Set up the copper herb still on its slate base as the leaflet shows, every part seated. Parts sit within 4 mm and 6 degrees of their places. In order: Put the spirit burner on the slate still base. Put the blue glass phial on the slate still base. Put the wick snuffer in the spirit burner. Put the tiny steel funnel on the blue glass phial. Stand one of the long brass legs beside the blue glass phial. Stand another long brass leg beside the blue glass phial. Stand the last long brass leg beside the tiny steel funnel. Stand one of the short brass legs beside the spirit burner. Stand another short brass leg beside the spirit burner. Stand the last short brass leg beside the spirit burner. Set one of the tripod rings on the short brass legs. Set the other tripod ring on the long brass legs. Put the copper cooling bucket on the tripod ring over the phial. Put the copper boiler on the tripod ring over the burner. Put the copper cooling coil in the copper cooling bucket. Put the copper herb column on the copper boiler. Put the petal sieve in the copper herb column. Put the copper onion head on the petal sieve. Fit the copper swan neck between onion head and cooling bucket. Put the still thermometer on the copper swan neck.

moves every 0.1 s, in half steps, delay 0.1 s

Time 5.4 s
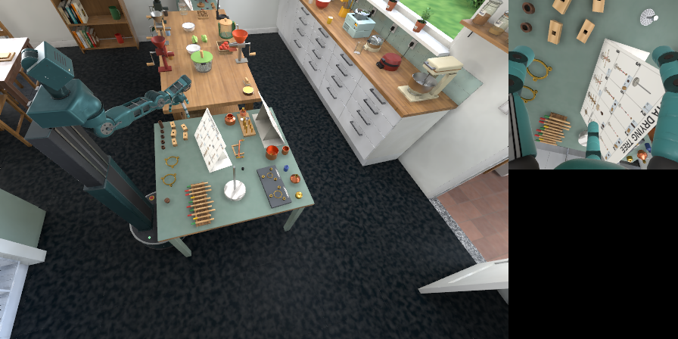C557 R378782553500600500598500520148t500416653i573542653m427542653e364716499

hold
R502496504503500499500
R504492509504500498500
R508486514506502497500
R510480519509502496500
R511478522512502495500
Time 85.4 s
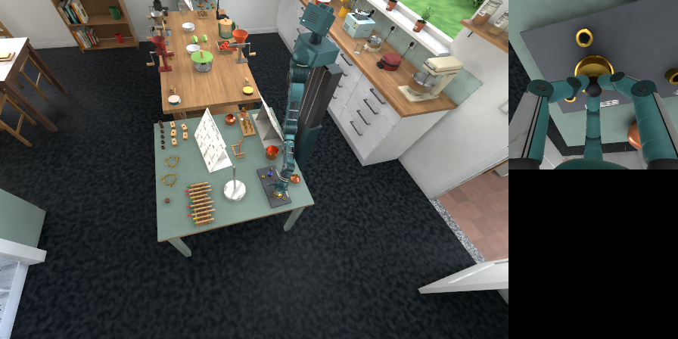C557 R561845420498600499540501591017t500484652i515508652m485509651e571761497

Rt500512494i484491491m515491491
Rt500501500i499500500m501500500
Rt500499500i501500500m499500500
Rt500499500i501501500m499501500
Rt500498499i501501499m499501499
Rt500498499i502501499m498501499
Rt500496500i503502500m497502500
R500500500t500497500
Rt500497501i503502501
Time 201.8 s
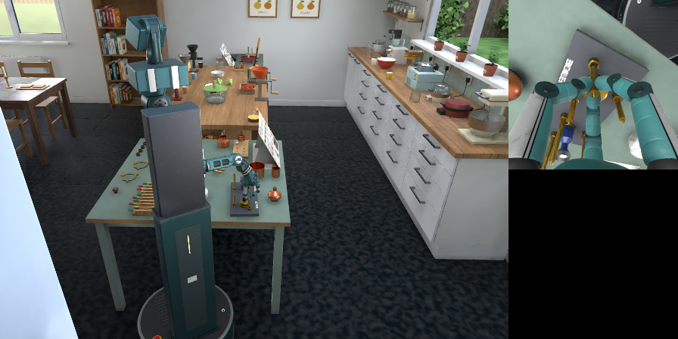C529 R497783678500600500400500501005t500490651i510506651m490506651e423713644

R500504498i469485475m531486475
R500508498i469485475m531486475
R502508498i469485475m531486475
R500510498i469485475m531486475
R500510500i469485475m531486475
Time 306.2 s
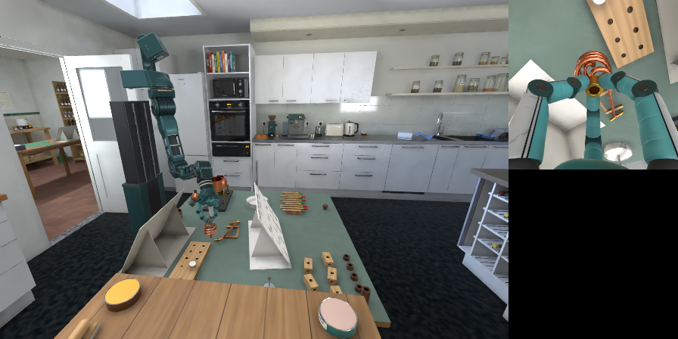C518 R451623480500600499455501589014t500486651i514508651m486508651e398584540

R563452589502482500500i470485478m530484477
R564450587502482500500i470485478m530484477
R564450585502482498500i470485478m530484477
R562452586502480500500i470485478m530484477
R562452586502480500500i470485478m530484477
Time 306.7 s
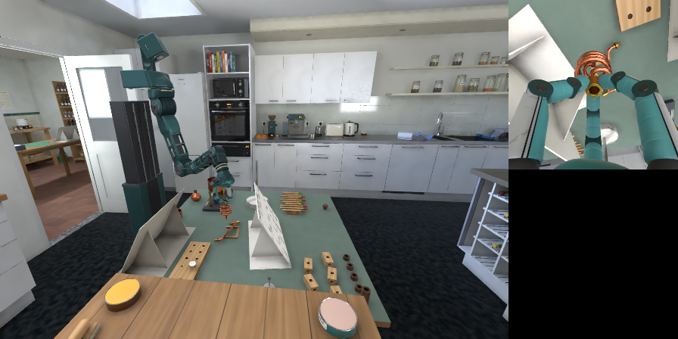C518 R467611502500600500441500580014t500486651i514508651m486508651e405583544

R564450587500482500500i470485478m530485477
R562452586500482500500i470485478m530485477
R562452586502482500500i470485478m530485477
R562452584502482500500i470485478m530485477
R560452582502482498500i470485478m530485477
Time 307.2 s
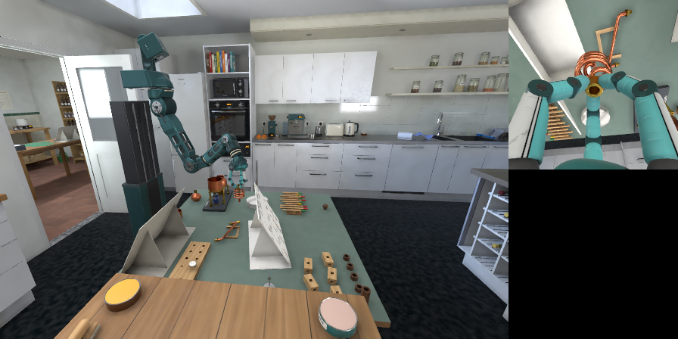C518 R483599524499600499428500570014t500486651i514508651m486508651e418578549

R555456577502482498500i470485478m530485477
R541466560500486500500i470485478m530485477
R527476540500492500500i470485478m530485477
R512488520i470486478m530485477
Ri469486478m530485477
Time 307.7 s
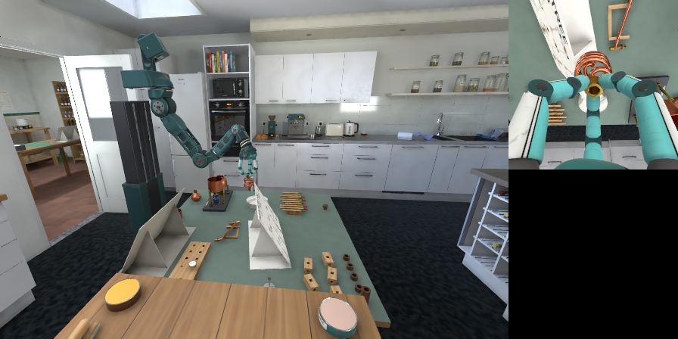C518 R493591538500600499422500562014t500486651i514508651m486508651e427573553

Ri469486478m530485477
Ri469486477m531485477
Ri469486477m531485477
Ri469486477m531485477 B494500500
Ri469486478m531485477 B483500500
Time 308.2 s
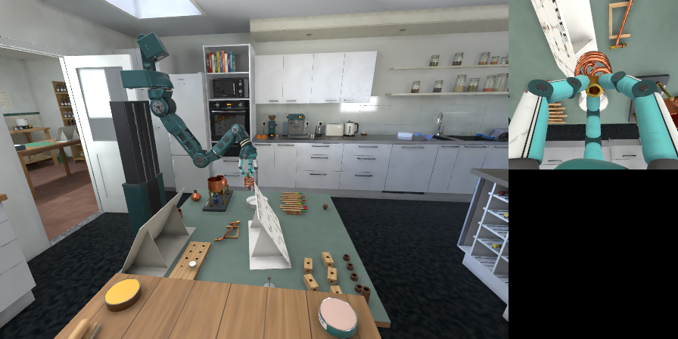C518 R492591538500600500422500562014t500486651i514508651m486508651e426574553

Ri469486478m531485477 B470500500
Ri469486477m531485477 B459500500
Ri469486477m531485477 B449500501
R492494501i469486477m531485477 B440500501
Ri469486477m531485477 B434500501
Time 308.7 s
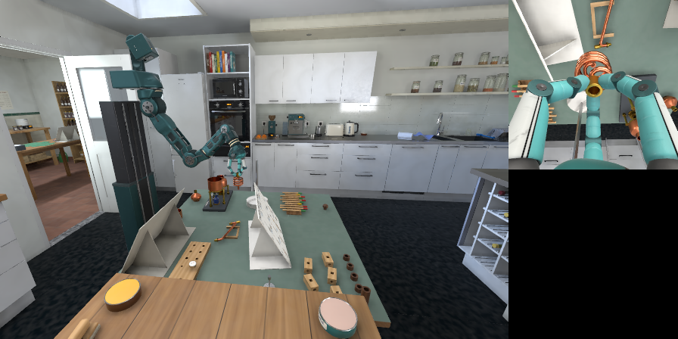C518 R471591541500600500422500562014t500486651i514508651m486508651e405574557

Ri469486477m531485477 B431500500
Ri469486477m531485477 B431500501
Ri469486478m531485477 B432500501
Ri469486478m531485477 B435500501
Ri469486478m531485477 B441500500
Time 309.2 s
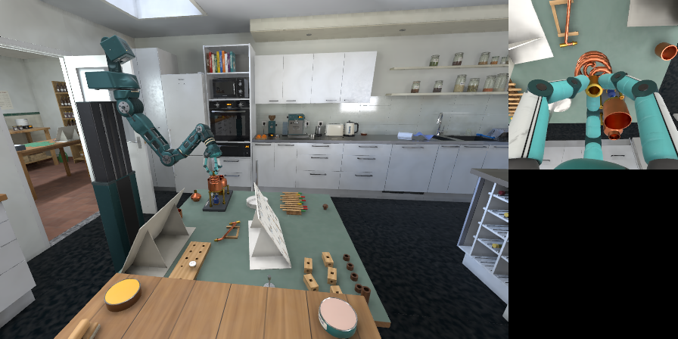C518 R437591548500600500421500562014t500486651i514508651m486508651e371574563

Ri469486478m531486477 B450500500
Ri469486478m531486477 B461500500
Rt500520489i469486478m531486477 B472500500
Ri469486478m531486477 B484500500
Ri469486478m531486477
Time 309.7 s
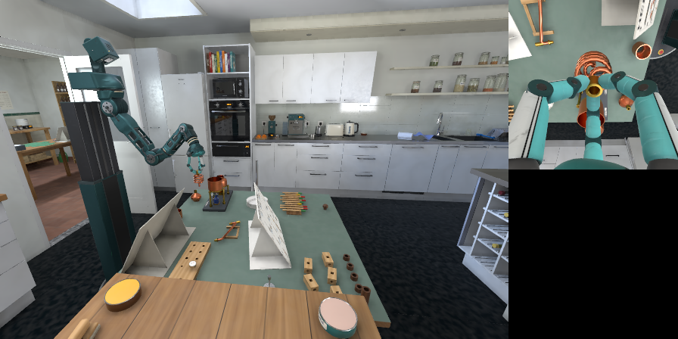C518 R418591551500600500421500562015t500485651i514508651m486508651e352574567

Ri469487478m531486477
Ri469487478m531486477
Ri469487478m531486477
Ri469487478m531486477
Ri469487478m531486477
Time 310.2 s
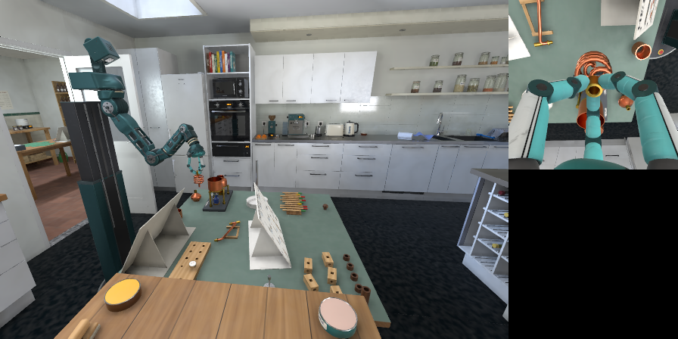C518 R419591551500600500421500562015t500485651i514508651m486508651e352574567

Ri469487478m531486477
Ri469487478m531486477
Ri469487478m531486477
Ri469487478m531486477
R500498502i469487478m531486477
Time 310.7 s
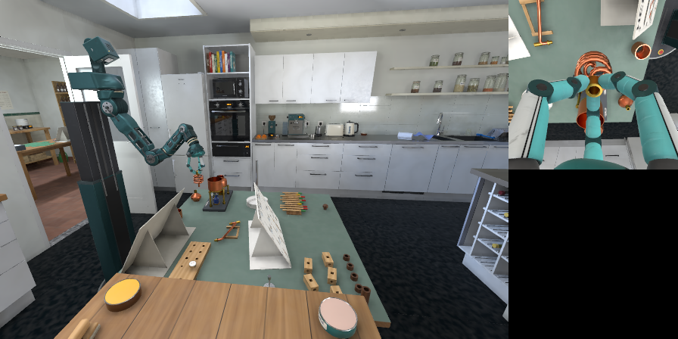C518 R419591551500600500421500562015t500485651i514508651m486508651e352574567

R500500516500504500500i468487478m531486477
R506502535500512500500i468487477m531486476
R514506564500520500500i468487477m531486476
R519506589500528500500i468487477m532486476
R521508607500532500500i468487477m531486477
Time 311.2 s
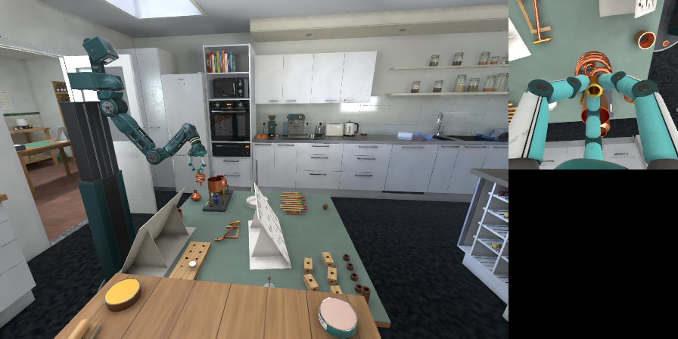C518 R422593565500600500432500574014t500485651i514508651m486508651e354572573

R522510614500536500500t500519489i468487477m531486477
R522510616500536500500i468487477m531486477
R522510616500536500500i468487477m532486477
R522508614502536500500i468487477m532486477
R522510612502536500500i468487477m532486477
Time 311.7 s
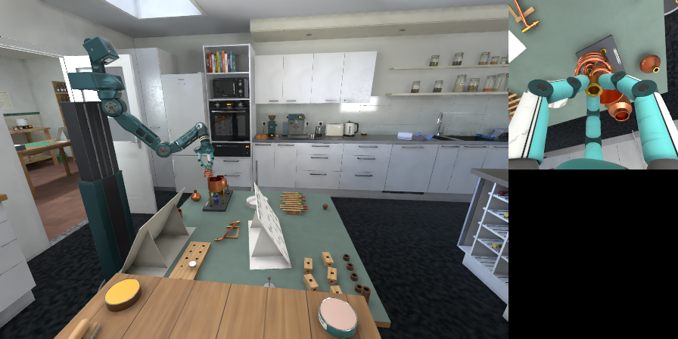C518 R427595592500600500456500590014t500485651i514508651m486508651e362564589

R521514603502532500500i468487477m532486477
R517522589500528500500i468487477m532486476
R511536560500520498500i468487477m532486476
R506550531500512498500i468487477m532486476
R503558510i468487477m532486476
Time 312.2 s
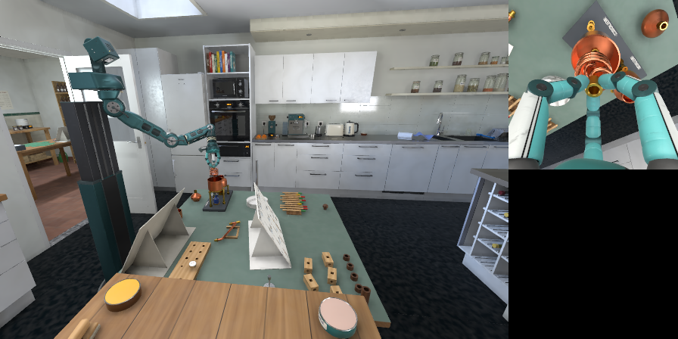C518 R431603611500600499476501597014t500485651i514508651m486508651e367554600

R500556500i468487477m532486476
R498544498i468487477m532486476
R500530500i468487477m532486476
R500514500i468487477m532486476
Ri468487477m532486476
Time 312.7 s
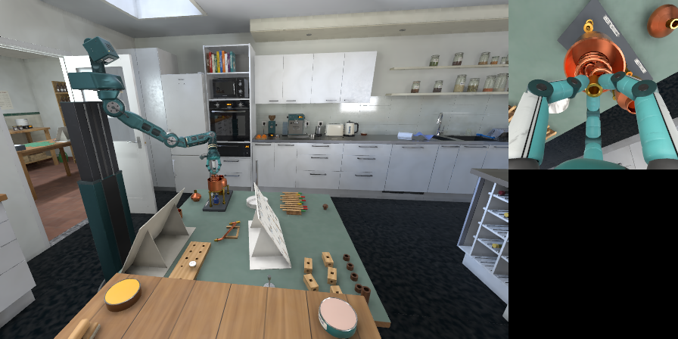C518 R431613611500600500476500597014t500485651i514508651m486508651e367554600

Ri468487477m532486476
Ri468487477m532486476
Ri468487477m532486476
R498502500502500500500i468487477m532486476
R498504500i468487477m532486476
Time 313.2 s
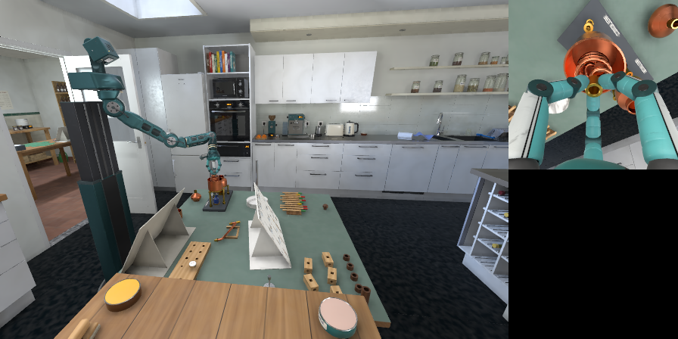C518 R431614611500600500476500597014t500485651i514508651m486508651e367554600

R498508500502500500500i468487477m532486476
R498508500i468487477m532486476
R498510500i468487477m532486476
R500510500i468487477m532486476
R500510500i468487477m532486476
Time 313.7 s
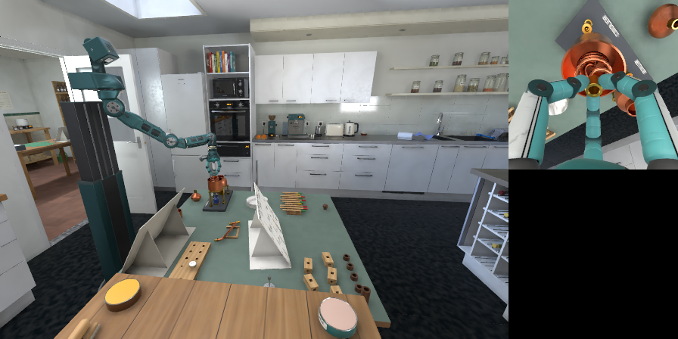C518 R430616611500600501476499597014t500485651i514508651m486508651e366555600

R500510500i468487477m532486476
R500510500i468487477m532486476
R500510500i468487476m532486476
R500508500i468487476m532486476
R500508498i468487476m532486476
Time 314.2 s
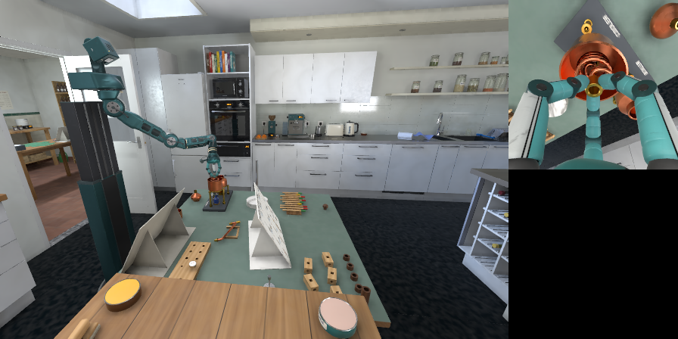C518 R430619611500600501476499597014t500485651i514508651m486508651e367554600

Ri468487477m532486476
R500500500i468487477m532486476
Ri468487477m532486476
Ri468487476m532486476
Ri468487476m532486476
Ri468487477m532486477
Ri468487477m532486477
Ri468487477m532486477
Ri468487477m532486476
Ri468487477m532486476
Ri468487476m532486476
Ri468487477m532486477
R500502500t500510495i482493490m518492490
Rt500500501i499500500m501500500
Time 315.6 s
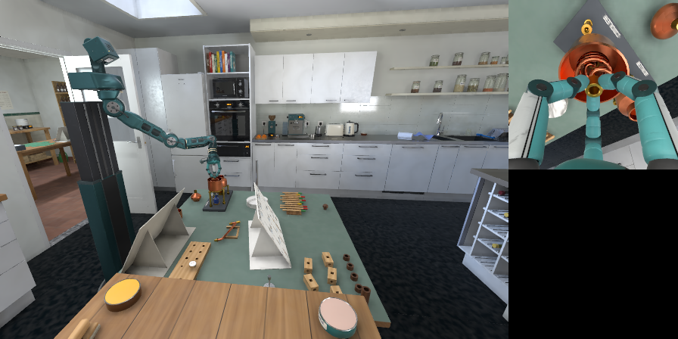C518 R430620611500600501476499597015t500485651i514508651m486508651e367554600

Rt500499500i501500500m499500500
Rt500499500i501501500m499501500
Rt500498499i501501499m499501499
Rt500497499i501501499m498501499
Rt500494500i504502500m495503500
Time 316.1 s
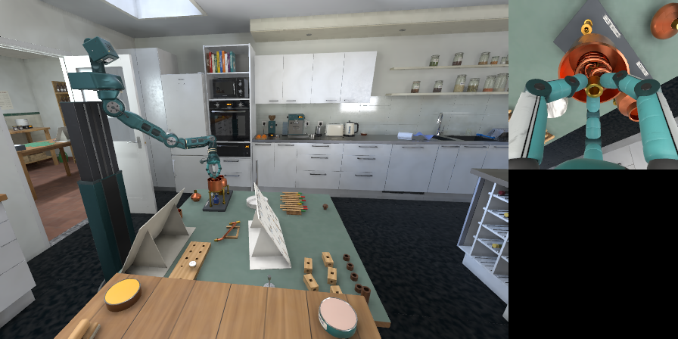C518 R430620611500600501476499597021t500482651i517510651m484509651e367554600

Rt500494501i505503501m495503501
Ri504502501
Ri502501501
Rt500499501
hold
R500494500
R498486498
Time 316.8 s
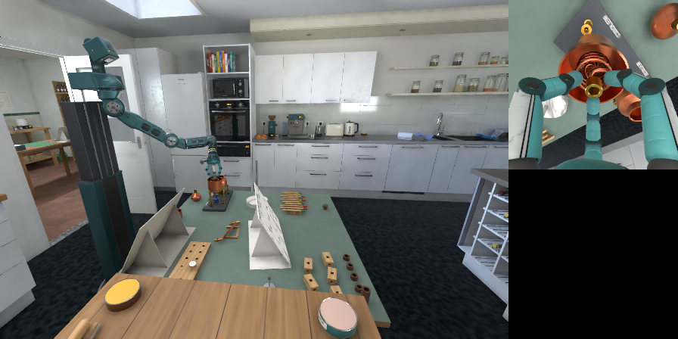C518 R430620611500600501476499597032t500476653i521512652m479512652e367554600

R494476485500502502500t500494500i505503500m495503500
R490468465499506506500t500488500i510506500m490506500
R481472441499512508500t500484500i514508500m486508500
R468486417499516510500t500484500i514508500m486508500
R453508407499516508500t500490500
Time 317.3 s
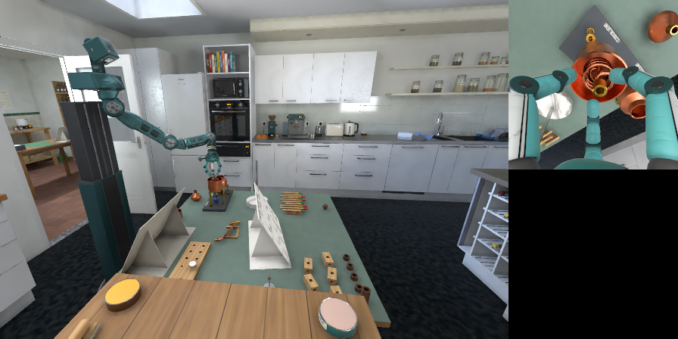C518 R427614603497600501482499598057t500462653i532518652m468518652e364560594

R440528412499514506500
R431548425500510502500
R423560438502506498500
R418566449502502496500
R415568457503502494500
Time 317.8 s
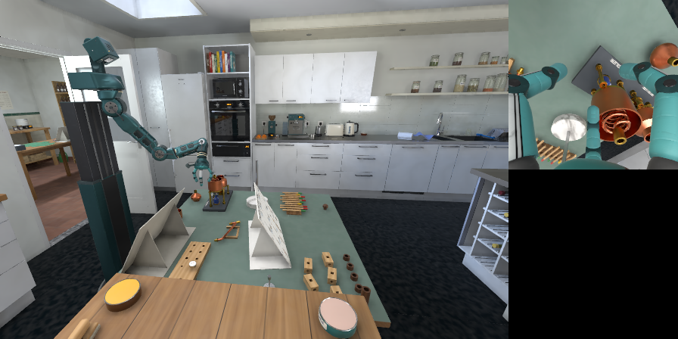C518 R411624583495600503491497600073t500455653i539522652m461522652e347576582

R414570463501500492500
R412572465497500492500
R411572467495498491500
R413572469495496493500
R419570470496494498500
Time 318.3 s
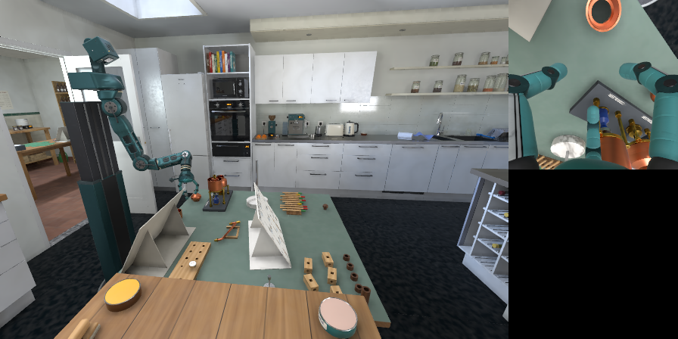C518 R386644573502600501490499599073t500455653i539522652m461522652e319586574

R429566469498492502500
R447556475500492504500
R468542486500494504500
R487524494
R494510497
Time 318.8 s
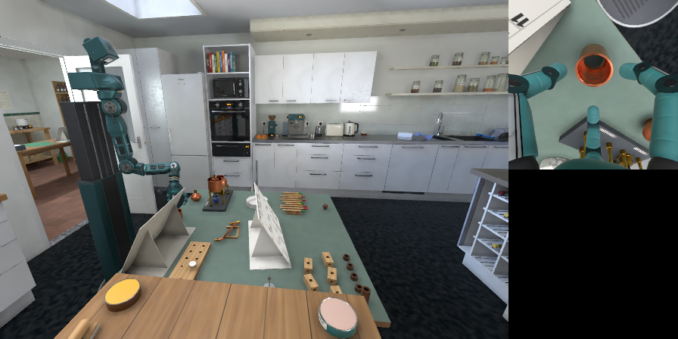C518 R375656568500600500485500599073t500455653i539522652m461522652e308588572

hold
hold
hold
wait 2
R502500500
hold
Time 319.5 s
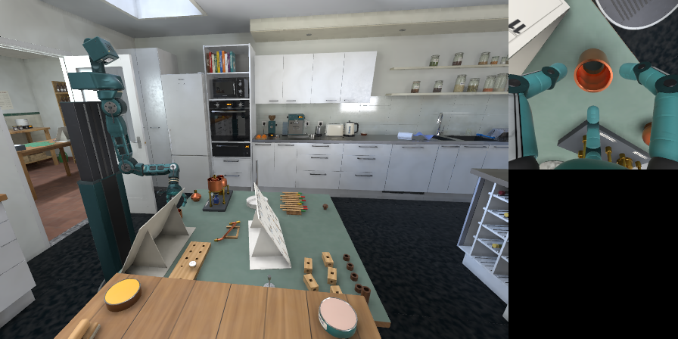C518 R374656568500600500485500599073t500455653i539522652m461522652e308588571

R502498500
hold
hold
R500512500
R498524500500498500500
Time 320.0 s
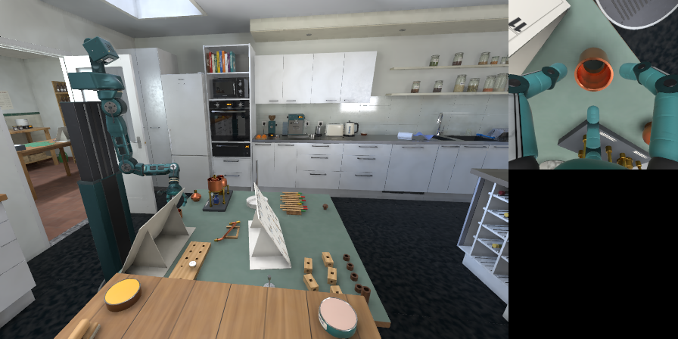C518 R375657568500600500485500599073t500455653i539522652m461522652e308588572

R498534500
R498538500t500502500i498499500m502499500
R500534500t500506499i493496499m507496499
R502526500t500502500i498499500m501499500
R502514500
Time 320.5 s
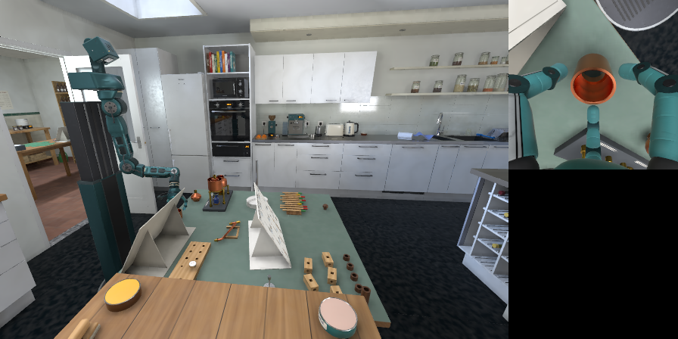C518 R374665568500600500484500599066t500458652i536521652m465520652e310588572

Rm498501501
hold
Rt500503500i498499500m502499500
Rt500509500i493496500m507496500
Rt500503500i497498500m503498500
Rt500511497i486492496m515492496
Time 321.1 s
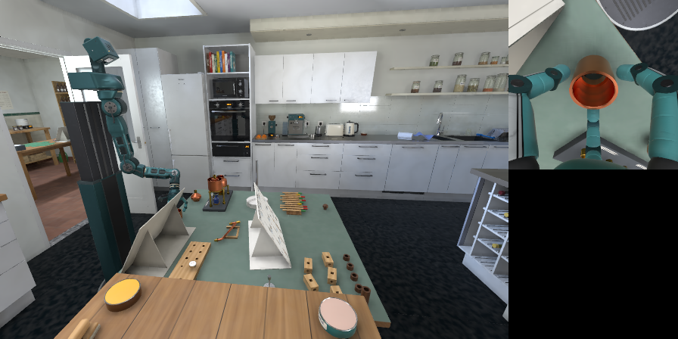C518 R374666568500600500484500599058t500463653i532519652m467519652e310588572

Rt500504500i498499500m502499500
Rt500499500i501501500
Rt500509498i488493497m512493497
Rt500520492i474485489m525486489
Rt500528488i466481482m533481482
Rt500526489i468481483
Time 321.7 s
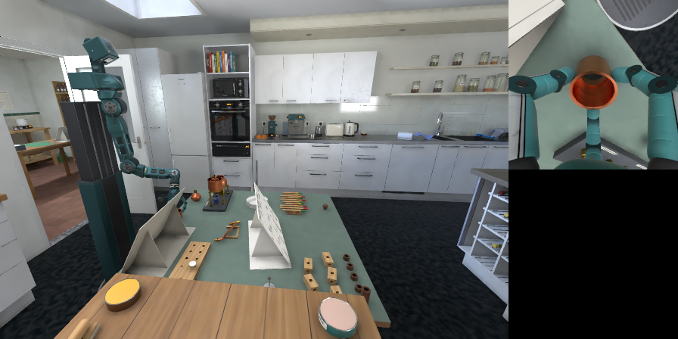C518 R374666568500600500484500599051t500467651i530517652m471517652e310588572

hold
hold
R500488500500498500500
R500474500500494500500
R502446502500486500500
R503422504500478500500
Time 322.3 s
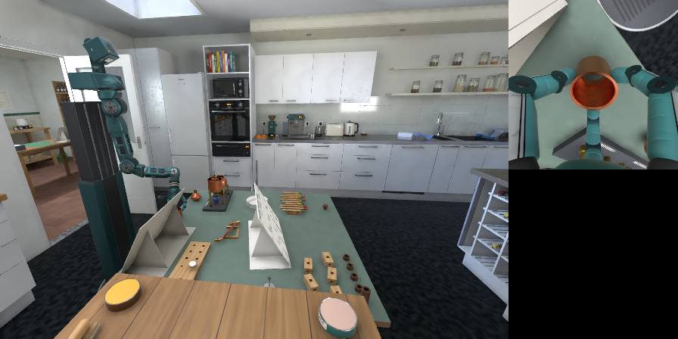C518 R375661568500600500479500598051t500467651i530517652m471517652e308588572

R505400509500468500500
R506390513500462502500
R512388520500460502500
R521390527500460500500
R528394538500460500500
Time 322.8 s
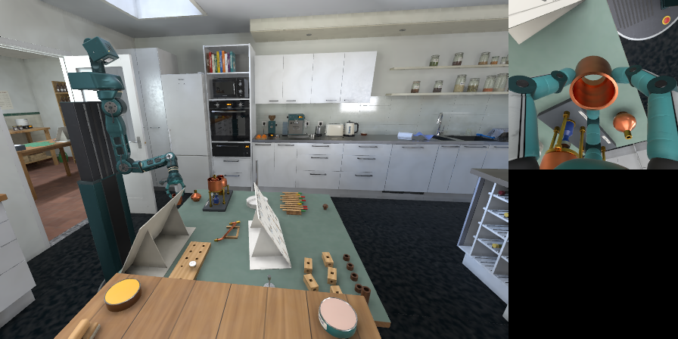C518 R377633572500600500450500586051t500467651i530517652m471517652e306588571

R532400546500458500500
R539410559502458500500
R546422568502460500500
R553436577500460502500
R558448584500460502500
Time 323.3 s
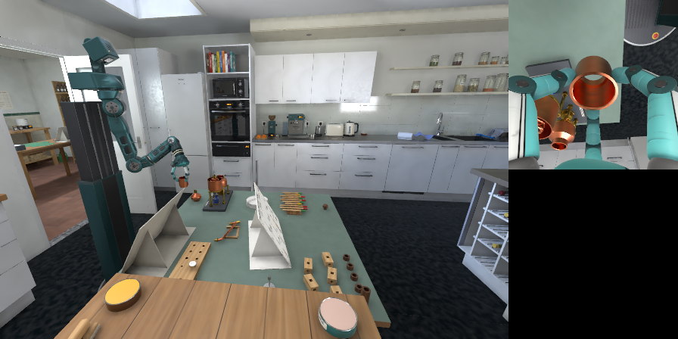C518 R388612587500600500422500563051t500467651i530517652m471517652e321586577

R563464591500460500500
R565476593502460500500
R565486595502460500500
R565490595502460498500
R564496597502458498500m532483483
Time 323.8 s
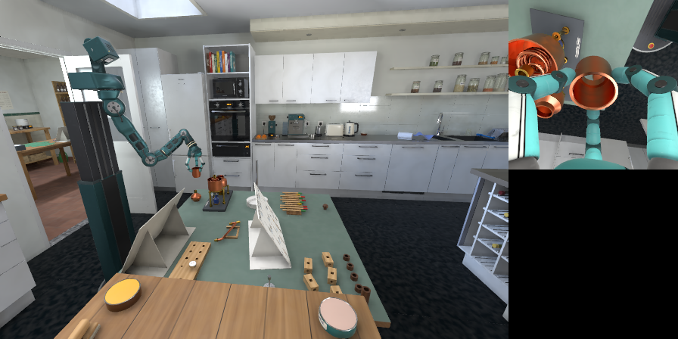C518 R406606613499600499404499528051t500467651i530517652m471517652e337579589

R564498597502458498500i467482483m532483483
R566500597502460498500i467482483m532483483
R566500597502460498500i467482483m532483483
R566500597502460498500i467482483m532483483
R565502595502460498500i467482483m532483483
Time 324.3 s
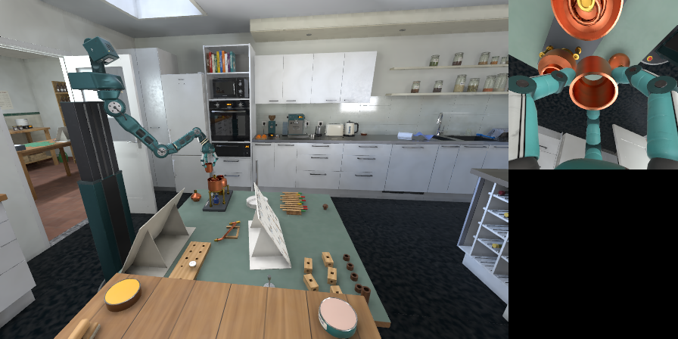C518 R423606638499600499400499492051t500467651i530517652m471517652e351568601

R561508590502462498500i467482483m532483483
R555516579502464498500i467482483m532483483
R539520557502472498500i467482483m532483483
R524520535502482498500i467482483m533483483
R510512513502492498500i467482483m533483483
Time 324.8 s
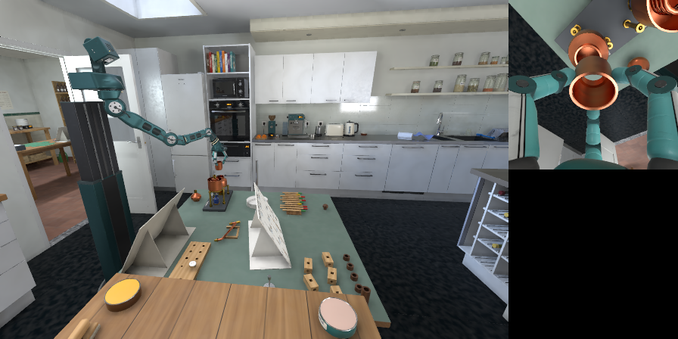C518 R433610654499600499405499468051t500467651i530517652m471517652e362552611

R504504502i467482483m533483483
Ri467482483m533483483
Rt500524491i467482483m533484483
Ri467482483m533484483
Rt500524490i467482482m533484482
R500504500i467482482m533484482
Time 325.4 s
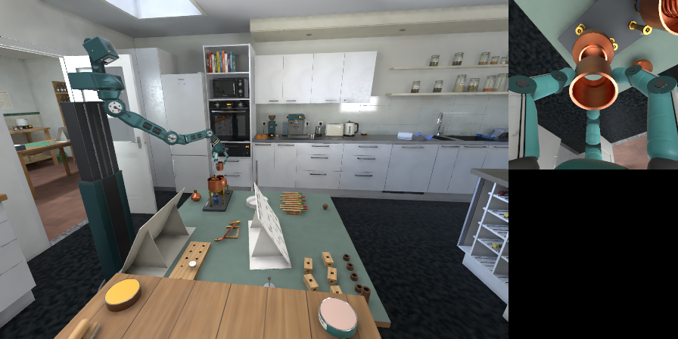C518 R433610654500600500405500468051t500467651i530517652m471517652e362552611

R500518500i467482483m533484483e500518500
R498534500i467482483m533484483e500538500
R498544500i467482483m533484483e500550500
R500540500i467482483m533484483e500544500
R502528500i467482483m533484483e500530500
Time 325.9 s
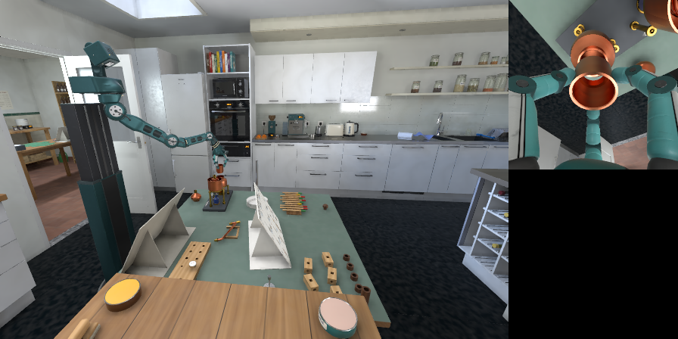C518 R433617654500600500405500468051t500467651i530517652m471517652e362560611

R500512500i467482483m533484483
Ri467482483m533484483
Ri467482483m533484483
Ri467482483m533484483
Ri467482483m533484483
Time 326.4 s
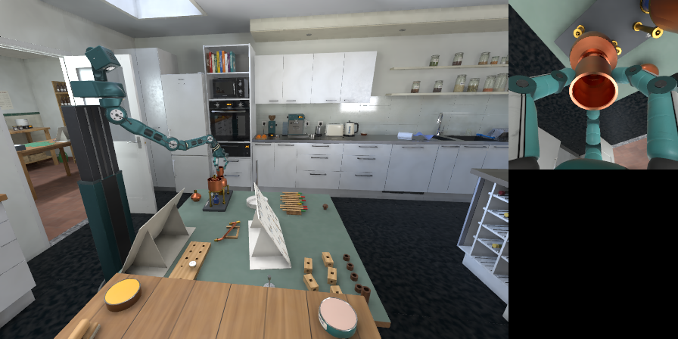C518 R433620654500600500405500468051t500467651i530517652m471517652e362562611

Ri467482483m533484483
R500502498i467482483m533484483
R500506498i467482482m533484483
R498508498t500524491i467482482m533484483
R498508500i467482482m533484483
R500510500i467483483m533484483
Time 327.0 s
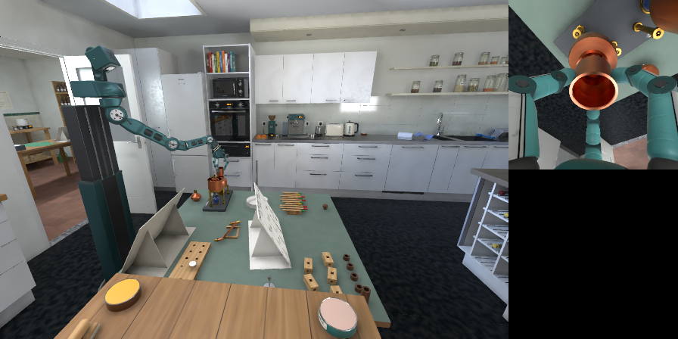C518 R433621654500600500405500468051t500467651i530517652m471517652e362562610

R500510500i467483482m533484482
R500508500i467483482m533484482
R500508500i467483482m533485483
R500510500i467483483m533485483
R500510500i467483483m533485483
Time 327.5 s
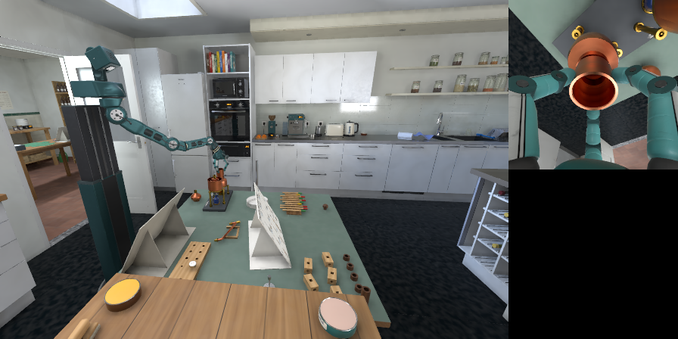C518 R433624654500600500405500468051t500467651i530517652m471517652e363562611

R500508500i467483483m533485483
R500506500i467483482m533485482
Ri467483482m533485482
Ri467483483m533485483
Ri467483482m533485483
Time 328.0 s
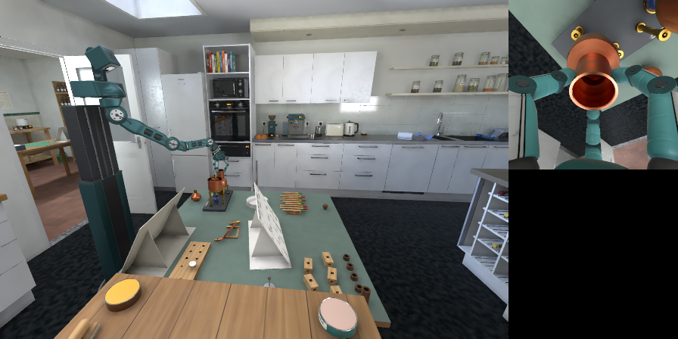C518 R433626654500600500405500468051t500467651i530517652m471517651e363562611

Ri467483482m533485483
Ri467483482m533485483
Ri467483482m533485483
R498500498i467483482m533485483
Ri467483482m533485483
Ri467483482m533485483
Ri467483482m533485483
Ri467483482m533485483
R498502500t500522492i470484485m530486485
Rt500510497i485492495m515494495
Rt500499500i500500501m500500501
Rt500499500i501500500m499500500
R500502500t500499500i501501500m499501500
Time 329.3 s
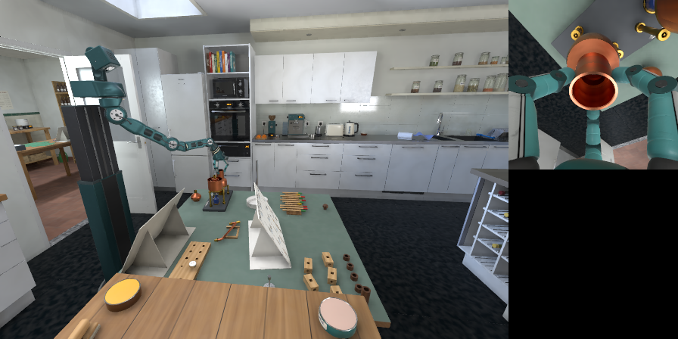C518 R433626654500600500405500468054t500464652i531518652m470518652e362562611

Rt500499500i501501500m499501500
Rt500497500i503502500m497502500
Rt500493500i505503500m494504500
Rm495503500
hold
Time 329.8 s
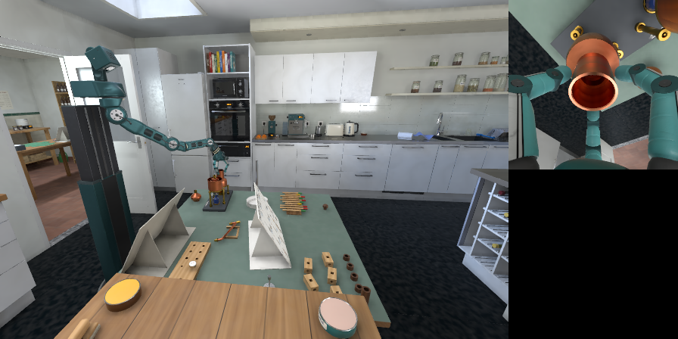C518 R433626654500600500405500468066t500458652i536521652m464521652e362562611

hold
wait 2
R500492500
R500484498i499500500m501500500
R500470488500502500500t500506500i495497500m505497500
R501458474500508500500t500511500i490494500m510494500
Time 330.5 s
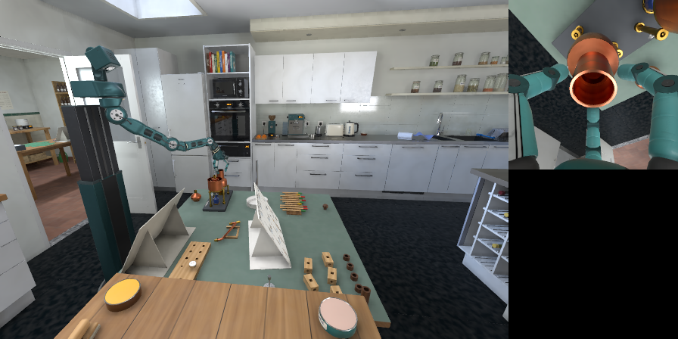C518 R433623653500600500405500468066t500458652i536521652m464521652e362563610

R504452448500516500500t500511500i490494500m510494500
R508452422500524502500t500511500i490494500m510494500
R510454403500530502500t500510500i491495500m509495500
R511454397500532500500t500504499i494496498m506497498
R509456394498534500500t500499500i500500501m500500501
